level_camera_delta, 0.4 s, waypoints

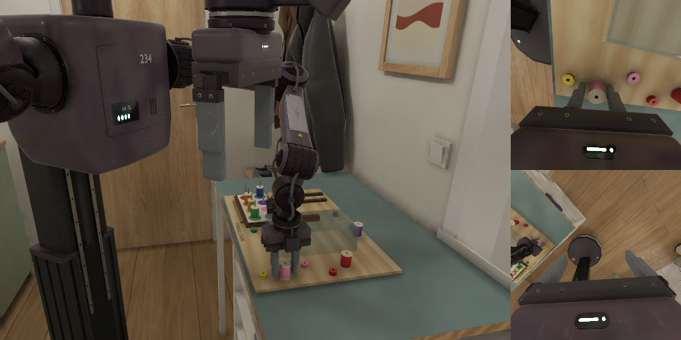R -13 109 367, 0 100 0, -40 0 -92, 110. L 77 526 743, 0 100 0, 96 0 29, 39. Base. Camera 559, 0 34 94, 100 -1 0

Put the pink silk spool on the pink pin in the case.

R500500500 L500501500500500500461 B500500500
